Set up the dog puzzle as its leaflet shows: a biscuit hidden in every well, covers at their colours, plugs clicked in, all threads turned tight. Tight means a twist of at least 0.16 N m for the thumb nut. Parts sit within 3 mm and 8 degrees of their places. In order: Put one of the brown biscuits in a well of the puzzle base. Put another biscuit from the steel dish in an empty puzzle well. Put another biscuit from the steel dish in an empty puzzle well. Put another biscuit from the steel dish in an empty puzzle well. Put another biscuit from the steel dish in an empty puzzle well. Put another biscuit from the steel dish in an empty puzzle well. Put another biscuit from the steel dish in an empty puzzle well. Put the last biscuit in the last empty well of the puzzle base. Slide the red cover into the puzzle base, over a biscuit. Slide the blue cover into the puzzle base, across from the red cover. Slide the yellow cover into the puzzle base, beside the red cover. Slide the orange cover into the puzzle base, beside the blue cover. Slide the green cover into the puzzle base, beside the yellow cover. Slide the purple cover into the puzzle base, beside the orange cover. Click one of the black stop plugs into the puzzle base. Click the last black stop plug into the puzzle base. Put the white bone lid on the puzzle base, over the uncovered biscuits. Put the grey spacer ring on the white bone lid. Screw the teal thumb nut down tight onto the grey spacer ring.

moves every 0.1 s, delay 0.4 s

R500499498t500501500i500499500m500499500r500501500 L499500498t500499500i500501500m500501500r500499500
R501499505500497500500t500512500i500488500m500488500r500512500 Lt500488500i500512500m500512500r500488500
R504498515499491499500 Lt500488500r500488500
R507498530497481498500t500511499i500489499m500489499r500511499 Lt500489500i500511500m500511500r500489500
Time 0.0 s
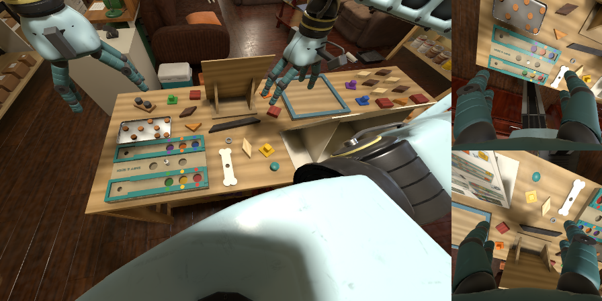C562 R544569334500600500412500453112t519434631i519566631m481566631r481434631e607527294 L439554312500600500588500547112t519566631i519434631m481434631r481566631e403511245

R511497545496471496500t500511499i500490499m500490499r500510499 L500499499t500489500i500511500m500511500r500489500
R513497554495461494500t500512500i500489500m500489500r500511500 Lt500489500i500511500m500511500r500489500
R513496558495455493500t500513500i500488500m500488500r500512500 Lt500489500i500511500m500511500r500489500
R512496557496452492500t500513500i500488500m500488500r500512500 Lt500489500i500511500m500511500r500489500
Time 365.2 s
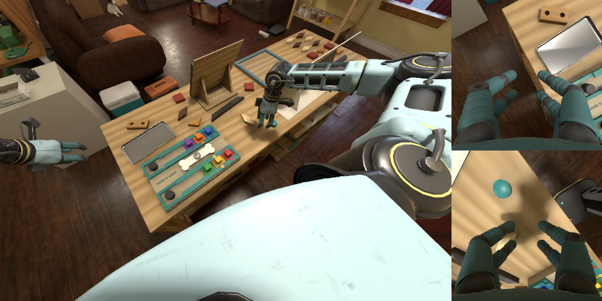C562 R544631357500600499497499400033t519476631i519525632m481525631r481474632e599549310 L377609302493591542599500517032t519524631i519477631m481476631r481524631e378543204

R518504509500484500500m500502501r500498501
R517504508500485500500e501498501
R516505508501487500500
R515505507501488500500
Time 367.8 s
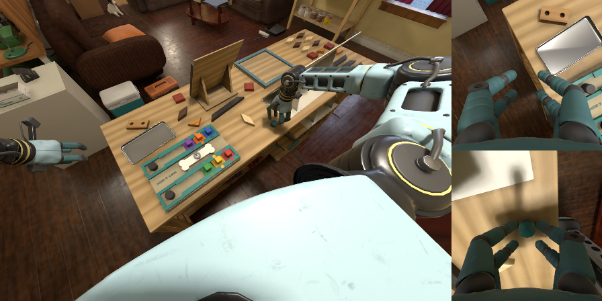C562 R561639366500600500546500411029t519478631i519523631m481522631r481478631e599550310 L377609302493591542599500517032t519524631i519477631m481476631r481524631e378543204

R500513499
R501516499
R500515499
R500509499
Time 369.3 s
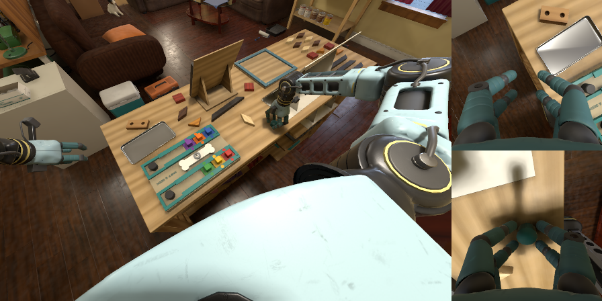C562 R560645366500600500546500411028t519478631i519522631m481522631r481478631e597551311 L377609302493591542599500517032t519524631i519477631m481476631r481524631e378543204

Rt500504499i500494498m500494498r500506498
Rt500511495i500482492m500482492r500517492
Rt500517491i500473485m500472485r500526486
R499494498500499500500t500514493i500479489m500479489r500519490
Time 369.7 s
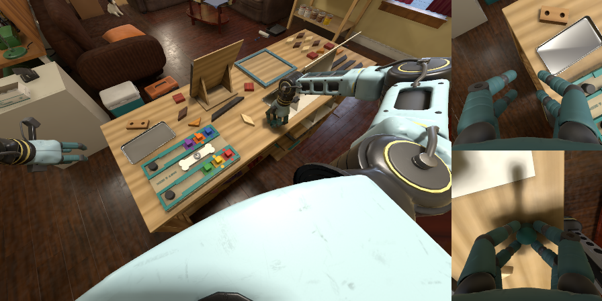C562 R560645366500600500546500411016t519484631i519516631m481515631r481484631e597551311 L377609302493591542599500517032t519524631i519477631m481476631r481524631e378543204

R497484497500498500500t499510496i500485493m500484492r500514493
R487475491500495500500t499510496i500485493m500488494r500510495
R471470482500490500500r500511495
R455470473500484500500t498512495i500481491m500485492r500515493
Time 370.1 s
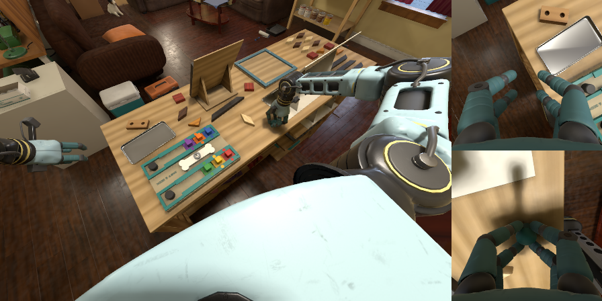C562 R560645366500600500546500411006t520488629i519511629m481507628r481492628e598551311 L377609302493591542599500517032t519524631i519477631m481476631r481524631e378543204

R443473467500479500500t498514493i500478488m500482490r500518490e493493508
R436477463500476500500t498515492i500476486m500480488r500521488e486493514
R433481462500473500500t498515493i500477487m500481489r500520489e479492519
R432483460499471500500t498514493e473492522
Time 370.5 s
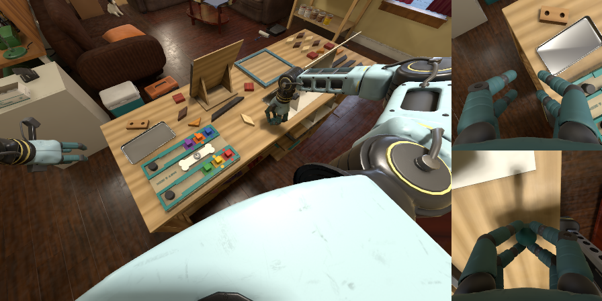C562 R554637363500600500552500415007t520488629i519511629m481507628r481491628e599549309 L377609302493591542599500517032t519524631i519477631m481476631r481524631e378543204

R432485460499470501500e465492526
R432487460499469501500e459492527
R432490460499469501500e451492528
R432492459500469500500
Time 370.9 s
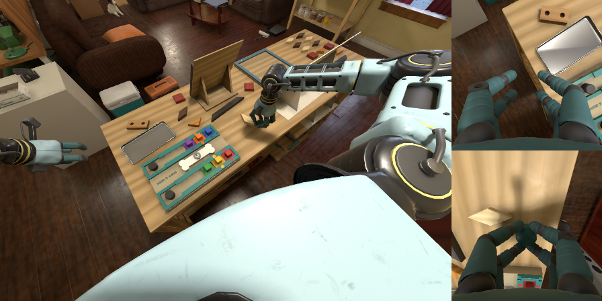C562 R531629350501600501577500436006t520489629i519511629m481506628r481491628e594547315 L377609302493591542599500517032t519524631i519477631m481476631r481524631e378543204

R431495459500469500500
R431497459499471501500
R431499459499473501500
R435500461499476501500e433501509
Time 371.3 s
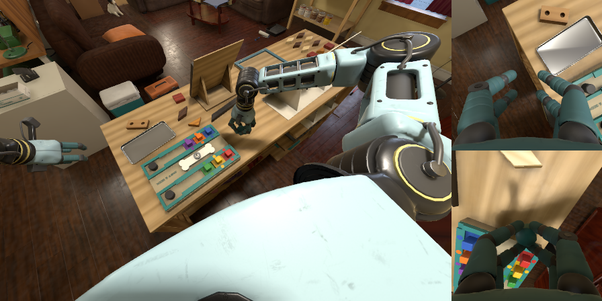C562 R511626338501600501593500463006t520489629i519511629m481506628r481491628e579544324 L377609302493591542599500517032t519524631i519477631m481476631r481524631e378542204

R441501465500480501500i501476486m501482489r501520489
R453504472500484501500
R467508480500489501500
R481509487499493501500
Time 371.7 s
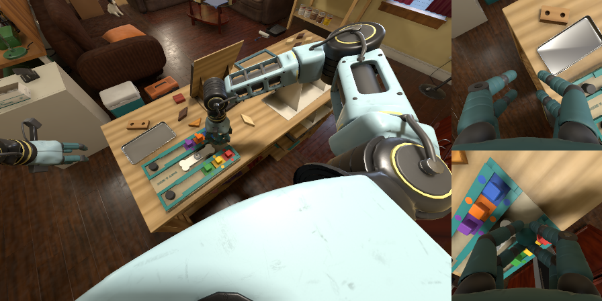C562 R488626325501600501600499495006t520489629i519511629m481506628r481491628e557545330 L377609302493591542599500517032t519524631i519477631m481476631r481524631e378543204

R491506494
Rt498512495i501479489m501485492r501517492
Rt498509496i501484492m501490495r501512495
R501500499i501484492m501490495r501512495
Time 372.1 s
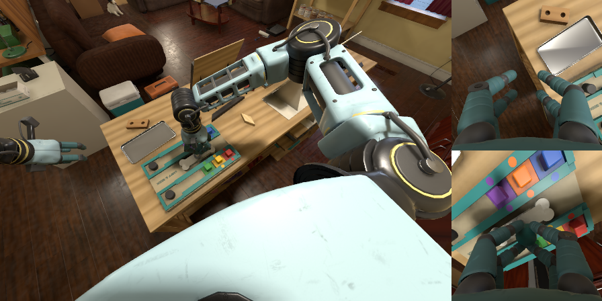C562 R473626317501600501599499513006t520489629i519511629m481506628r481491628e543545329 L377608302493591542599500517032t519524631i519477631m481476631r481524631e379543204

Ri501484492m501490495r501513494
Ri501484492m501489495r501513494
Ri501484492m501490495r501513494
Ri501484492m501489495r501512494
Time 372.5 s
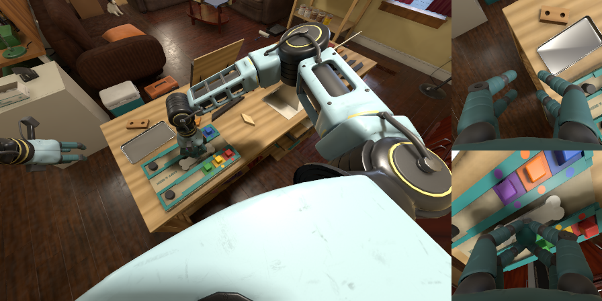C562 R471627316501600500599499515006t520488629i519511629m481506628r481491628e542546329 L377608302493591542599500517032t519524631i519477631m481476631r481524631e379543203

Rt498509496i501484492m502489494r502512494
Ri502484492m502489494r502512494
Ri502484492m502489494r502512494
Ri502483492m502489495r502512494
Ri502483492m502490495r502512494
R502499500i502483492m502490495r502513494
Ri502483492m502489495r502512494
R502500500i502483491m502489494r502512494
R502500500i502483491m502489494r502512494
Ri502483491m502489494r502512494
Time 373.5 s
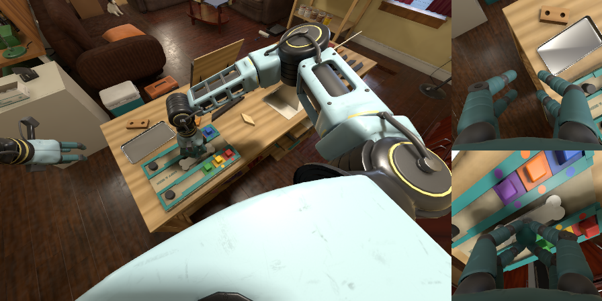C562 R471627316500600500599500515007t520488629i519511629m481507629r481491628e542546329 L377608302493591542599500517032t519524631i519477631m481476631r481524631e379543203

Ri502483492m502490495r502513494
Ri502483492m502490495r502513494
Ri502483492m502489495r502513494
R501502500i502483492m502489495r502513494
R501504501501500501500i502483492m502489495r502513494
R501505501i502483491m502489494r502513494
R502506501i502483491m502490494r502513494
R502506500t497509496i502483491m502490494r502512494
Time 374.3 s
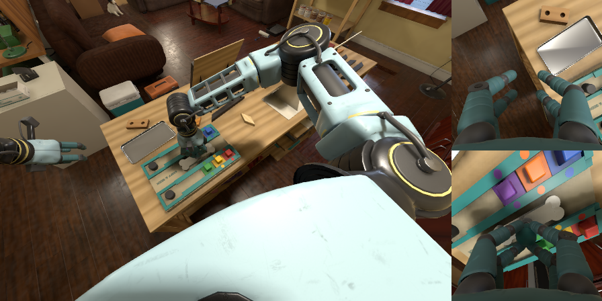C562 R471627316500600500599500515007t520488629i519511629m481507629r481491628e542546329 L377608302493591542599500517032t519524631i519477631m481476631r481524631e379543203

R502506500i502483492m503490495r503513494
R501499499t498511495i502481490m503487494r503515493
R501499499t498513494i502478488m503484492r502518491
Ri502478488m503484492r503518491
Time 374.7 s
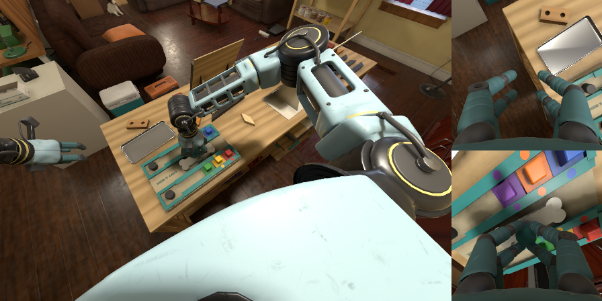C562 R471629316500600501599500515007t520488629i519511629m481507628r481491628e542547329 L377608302493590542599500517032t519524631i519477631m481476631r481524631e379543203

Ri502478488m503484492r503518491
Ri503478488m503484492r503517491
Ri503478488m503485492r503517491
Rt498511495i503481490m503487493r503515493
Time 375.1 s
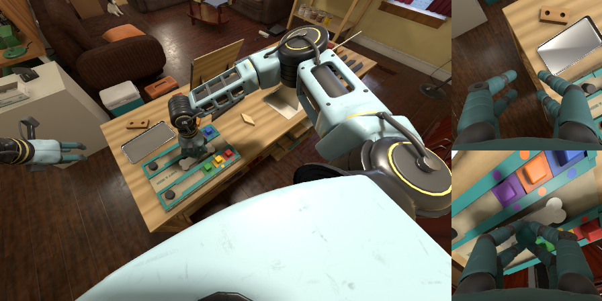C562 R471629316500600501599500515006t520488629i519511629m481506628r481491628e542547329 L377608302493591542599500517032t519524631i519477631m481476631r481524631e379543204

R502500501t498510496i503483491m503490495r503512494
Ri503483492m503490495r503512494
R501501501i503483492m503490495r503512494
R500501500i503483492m503490495r503513494
Ri503482490m503489494r503514493
R501501499t497512494i503479488m503486492r503517491
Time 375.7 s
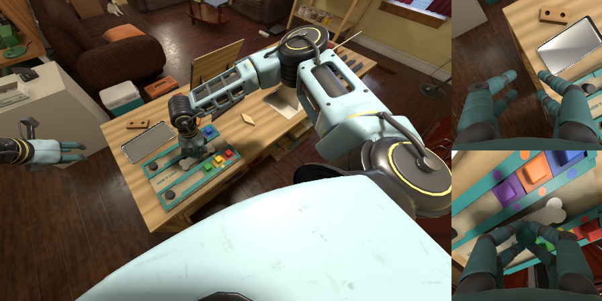C562 R471629316500600501599500515007t520488629i519511629m481506628r481491628e542547329 L377608302493590542599500517032t519524631i519477631m481476631r481524631e379543204

R501501498t497514493i503477487m503483491r503519490
R502500498t497515493i503476486m503482490r503520489
R503500498i503475486m503482490r503520489
R503501499i503476486m503482490r503520489
R503501500i503476486m503482490r503520489
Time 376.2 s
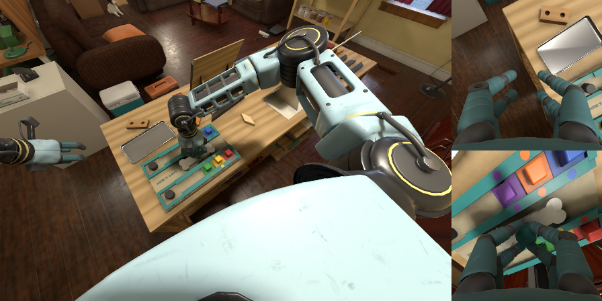C562 R471629317500600501599500515006t520488629i519511629m481506628r481491628e542547329 L377608302493590542599500517032t519524631i519477631m481476631r481524631e378543204

Ri503476486m503482490r503520489
R502500501i503476486m503483490r503520489
R501501501i503476486m503483490r503519489
Ri503476486m503483490r503519489
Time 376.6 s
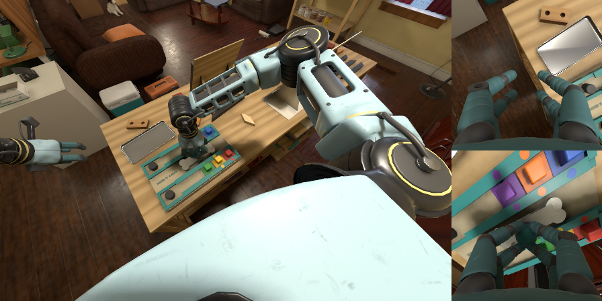C562 R472629316500600501599500515006t520488629i519511629m481506628r481492628e543547329 L377608302493591542599500517032t519524631i519477631m481476631r481524631e379543203

R501501499i503476486m503483490r503519489
Ri503476486m503483490r503519489
Ri503476486m503483491r503520489
Ri503476486m503483491r503520489
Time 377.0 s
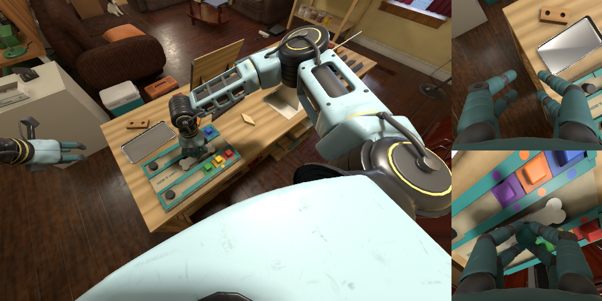C562 R472629317500600501599500515006t520488629i519511629m481506628r481492628e542547330 L377608302493590542599500517032t519524631i519477631m481476631r481524631e379543204

Ri503476486m503483491r503519489
Ri503476486m503483490r503519489
Ri503476486m503483491r503519490
R501501500i503476486m503483491r503519490
R501501501i503476486m503483491r503519489
R500501502i503476486m504483491r503519489
Ri503476486m504483491r503519489
R499500500i503476486m504483491r503519489
R499501499i503476486m504483491r504519490
R500501498i503476486m504483491r504519490
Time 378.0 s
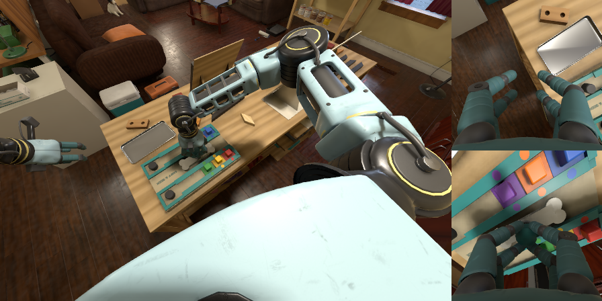C562 R471629317500600501599500515006t520488629i519511629m481506628r481492628e542547330 L377608302493590542599500517032t519524631i519477631m481476631r481524631e378543204

R501501497i503476486m504483491r504519490
R502501496i503476486m504483491r504519490
R503501496i504476486m504483491r504519489
R504500497t497514493i504478487m504485492r504518490
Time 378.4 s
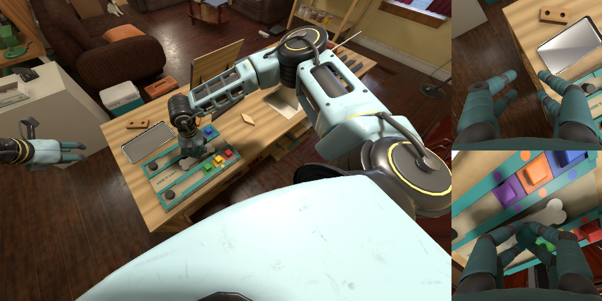C562 R471629317500600501599500515006t520488629i519511629m481506628r481492628e542547329 L377608302493591542599500517032t519524631i519477631m481476631r481524631e378543204

R504499499t498509496i504484492m504492496r504511495
R505500500t498511495i504481490m504489494r504514493
R505501501t497514493i504478487m504485492r504518490
R504501502t497516492i504475485m504482490r504521488
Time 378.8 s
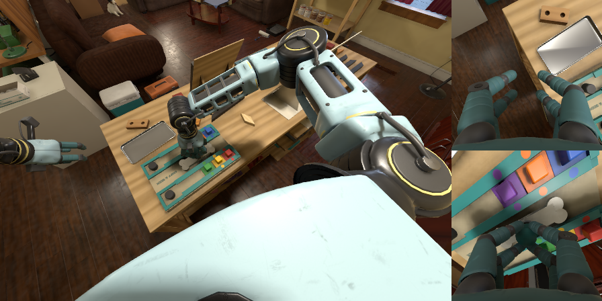C562 R471630316500600501599500515006t520488629i519511629m481506628r481492628e542547329 L377608302493591542599500517032t519524631i519477631m481476631r481524631e379543203

R504502503i504475485m504482490r504522488
R503502503i504475485m504482490r504522488
R501502503i504475485m504482490r504522488
Ri504475485m504482490r504521488
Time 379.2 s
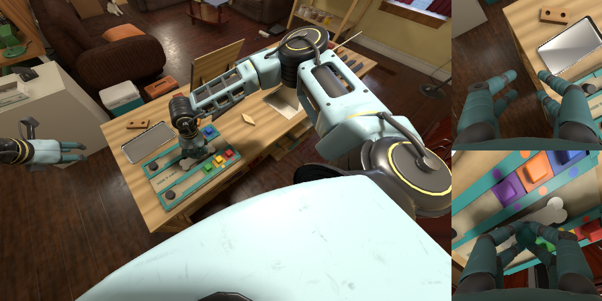C562 R472630316499600501599501515006t520488629i519511629m481506628r481491628e543547329 L377608302493591542599500517032t519524631i519477631m481476631r481524631e379543203

R501501501i504475485m504482490r504521488
Ri504475485m504482490r504521488
R502500500i504475485m504483490r504521488
Ri504475485m504483490r504521488
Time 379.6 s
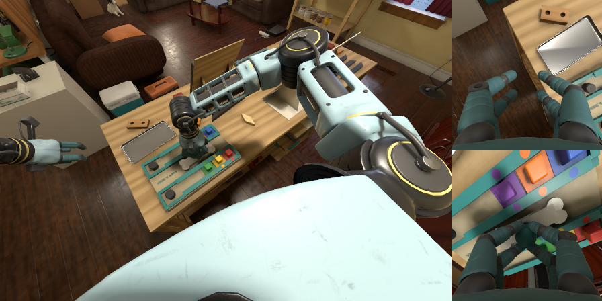C562 R472630317499600500599501515006t519488629i519510628m481506628r481492628e543548330 L377608302493590542599500517032t519524631i519477631m481476631r481524631e379543204

Ri504475485m504483490r504521488
Ri504475485m504483490r504521488
Ri504475485m504483490r504521488
Ri504475485m504483490r504521488
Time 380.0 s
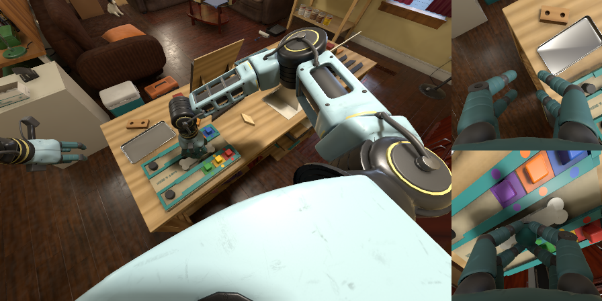C562 R471631316500600500599500515006t519488629i519510628m481506628r481491628e542548330 L377608302493591542599500517032t519524631i519477631m481476631r481524631e379543204

R502502500500501500500i504475485m504483490r504521488
R501503500499501500500i504475485m504483490r504521488
R501504500i504475485m504483490r504521488
Ri504477487m504484492r504520489
Rt498511495i504482490m505490495r504514493
R501500500t498513494i504479488m504487493r504517491
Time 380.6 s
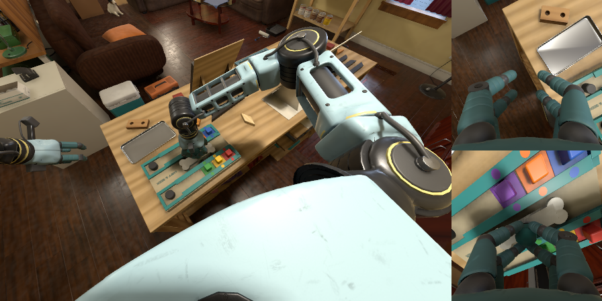C562 R471631316500600500599500514006t519488629i519510628m481506628r481492628e542548329 L377608302493590542599500517032t519524631i519477631m481476631r481524631e379543204

Ri504479488m504486493r504517491
Ri504478488m504486493r504517491
Ri504478488m504486493r504517491
Ri504478488m505486493r504517491
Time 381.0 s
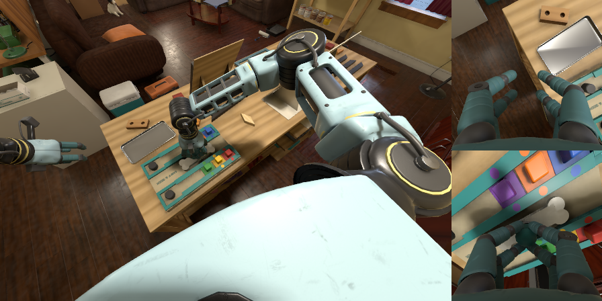C562 R471631316499600500599501514006t519488629i519511629m481506628r481492628e542548330 L377608302493590542599500517032t519524631i519477631m481476631r481524631e378543204

Ri504478488m505486493r504517491
R502500500500511500500t497516491i504474484m504481489r504521487
R502500500500532500500t497516492i504474484m504481489r504521487
R502500500500551500500i504474484m504481489r504522487
R502500500500562500500t498517491i504473483m504480488r504522486
R502500500500565500500i504473483m504480488r504523486
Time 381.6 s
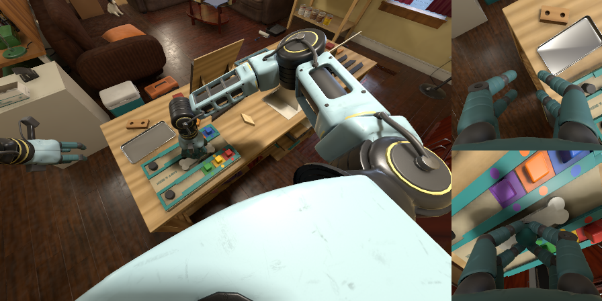C562 R471631316500600500599501514006t519488629i519511629m481506628r481492628e542548329 L377608302493590542599500517032t519524631i519477631m481476631r481524631e378543204

R502500500500566500500i504473483m504480488r504523486e499501500
R502500500499567499500i504473483m504480488r504523486
R502500500499567499500i504472482m504480487r504523486
R502500500499567500500i504472482m504480488r504523486
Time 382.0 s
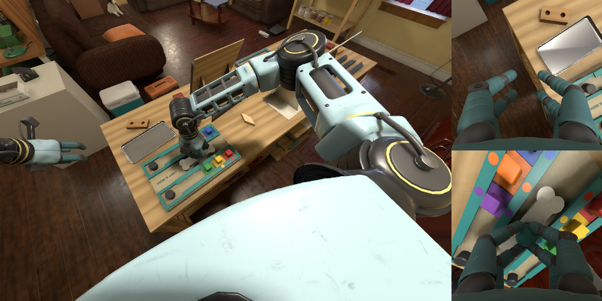C562 R471631316499600500591501459005t519489629i519510629m481506628r481492628e543549329 L377608302493590542599500517032t519524631i519477631m481476631r481524631e379543204

R502500500500566500500t497517491i504472482m504480488r504523486
R502500499500566500500i504472482m504480488r504523486
R502500499499566500500i504472482m505480488r504523486
R502500499499567500500i504472482m505480488r504523486e501501500
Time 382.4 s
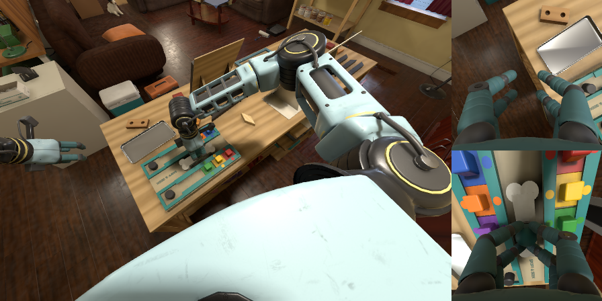C562 R471631316500600500536500407005t520489628i519510629m481506628r481492628e543549329 L377608302493591542599500517032t519524631i519477631m481476631r481524631e379542203

R502500499499567500500i504472482m505479488r504523486
R502500499500555500500i504472482m505479488r504523486
R502500499500534500500i504472482m505479488r504523486
Ri504472482m505479488r504523486
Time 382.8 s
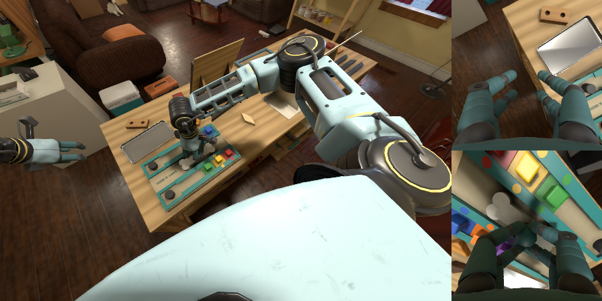C562 R471631316500600500461500408005t519489629i519510628m481506628r481492628e543551329 L377608302493591542599500517032t519524631i519477631m481476631r481524631e379542203

R502500499500505500500i504472482m505479487r504523486
Ri504472482m505479487r504523486
Ri504472482m505479487r504523486
Ri504472482m505479488r505523486
